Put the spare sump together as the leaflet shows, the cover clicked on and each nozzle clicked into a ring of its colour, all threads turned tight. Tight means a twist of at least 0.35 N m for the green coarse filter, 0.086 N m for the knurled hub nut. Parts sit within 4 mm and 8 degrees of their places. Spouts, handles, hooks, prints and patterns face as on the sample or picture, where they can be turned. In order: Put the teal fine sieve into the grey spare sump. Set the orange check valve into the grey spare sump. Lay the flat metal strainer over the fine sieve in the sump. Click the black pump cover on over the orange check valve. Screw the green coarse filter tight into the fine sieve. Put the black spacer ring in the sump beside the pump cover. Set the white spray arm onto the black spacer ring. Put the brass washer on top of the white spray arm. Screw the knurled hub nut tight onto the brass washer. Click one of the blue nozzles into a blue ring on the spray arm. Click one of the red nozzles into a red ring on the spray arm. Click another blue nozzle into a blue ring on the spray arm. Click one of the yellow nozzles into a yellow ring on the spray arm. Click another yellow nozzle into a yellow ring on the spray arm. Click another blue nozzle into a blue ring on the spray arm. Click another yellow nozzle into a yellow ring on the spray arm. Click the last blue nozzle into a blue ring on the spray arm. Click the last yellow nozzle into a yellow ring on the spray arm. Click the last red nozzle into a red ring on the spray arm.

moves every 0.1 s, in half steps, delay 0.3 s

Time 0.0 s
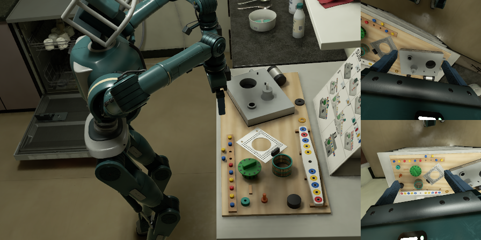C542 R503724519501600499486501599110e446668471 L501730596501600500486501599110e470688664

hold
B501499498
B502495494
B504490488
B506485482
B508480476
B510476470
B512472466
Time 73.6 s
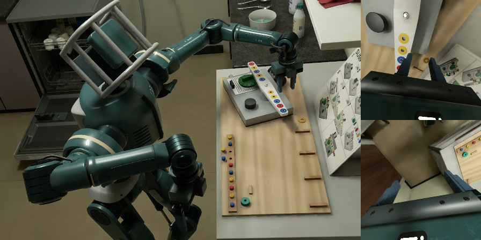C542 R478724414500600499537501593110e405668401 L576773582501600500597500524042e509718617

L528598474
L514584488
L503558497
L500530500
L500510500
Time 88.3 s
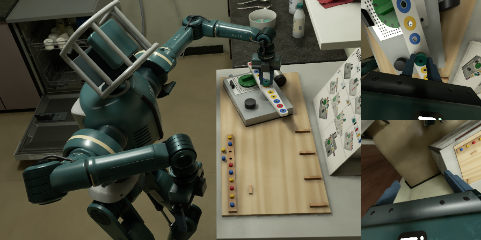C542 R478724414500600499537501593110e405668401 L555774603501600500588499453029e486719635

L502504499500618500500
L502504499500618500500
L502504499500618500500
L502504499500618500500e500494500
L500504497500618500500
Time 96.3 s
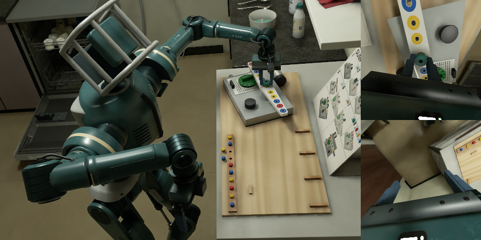C542 R478724414500600499537501593110e405667400 L555774603501600500408501540029e486719635

L499500498498618501500
L499500498500616500500
L499500498500596500500
L499500498498572501500
L500500500498540501500
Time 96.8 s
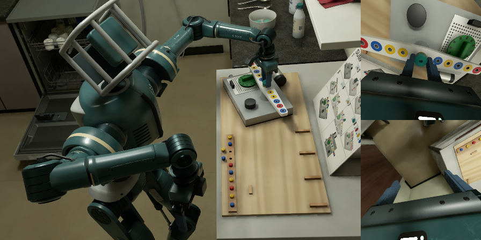C542 R478724414500600499537501593110e405667400 L555774603501600500494500600029e486719635

hold
hold
L499500498500500500510
L499500498500500500507
hold
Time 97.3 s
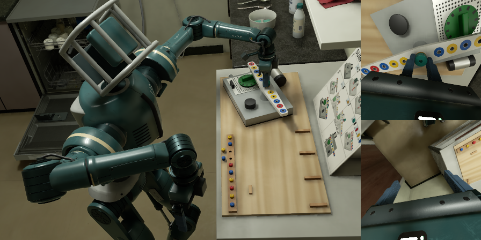C542 R478724414500600499537501593110e405667400 L555774603501600500528500596029e486720635

hold
L501500502498496501500
L500500500500472500500
L500500500500444500500
L498500501500416500500
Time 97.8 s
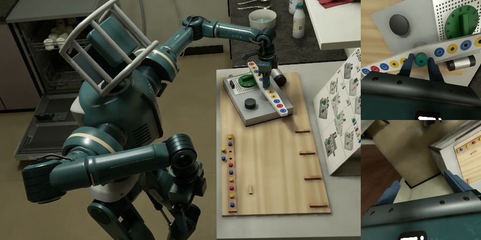C542 R478724414500600499537501593110e405667400 L555774603501600499527500596036e486720635

L500500500500394500500
L499500498500384500500
L499500498500382500500
L500500500500382500500
L502500499500382500500
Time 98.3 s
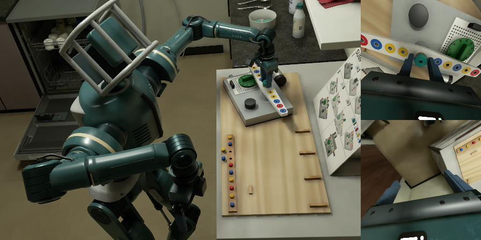C542 R478724414500600499537501593110e405667401 L554774603501600500448501586036e486720635

L502500499500382500500
L500500500500384500500
L500500500500382500500
L501500502500382500500
L503500500500382500500
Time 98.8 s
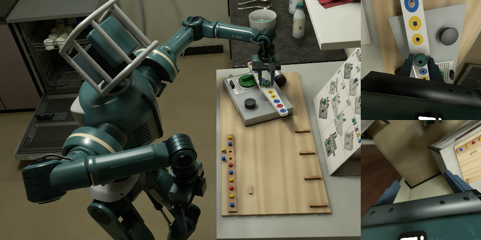C542 R478724414500600499537501593110e405667400 L555774602501600500400501492036e486720635

L502500499500382500500
L500500500500382500500
L498500501500382500500
L500500500500382500500
L500500500500382500500
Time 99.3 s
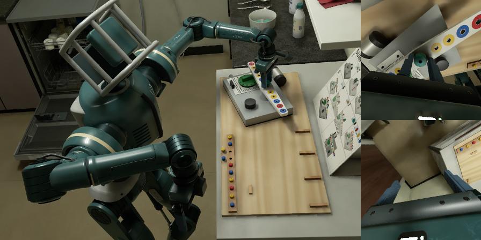C542 R478724414500600499537501593110e405667401 L555774602501600500463500407036e487720635

L501500502500382500500
L501500502500382500500
L500500500500382500500
L500500500500382500500
L498500501500382500500
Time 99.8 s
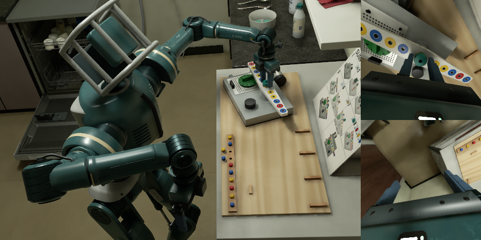C542 R478724414500600499537501593110e405667400 L555774603501600499567499425036e486720635

L498500501500382500500
L500500500498382501500
L500500500498386501500
L500500500501404502500
L498500501501428502485
